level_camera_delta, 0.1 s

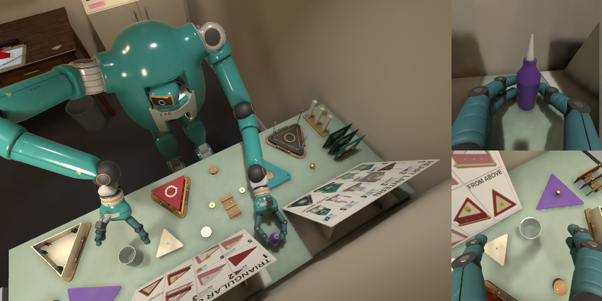R -357 736 140, -1 82 -58, -100 0 3, 126, tips 0 -75 145, 12 74 146, -12 74 146. L 132 843 164, 21 22 -95, -98 -1 -22, 31, tips 0 26 145, 12 -22 147, -12 -22 147. Base. Camera 886, -4 85 53, 100 5 0

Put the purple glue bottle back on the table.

R500500500t500500500i500499500m500499500 L500503500500500500485t500488497i500510497m500510497 B500500500
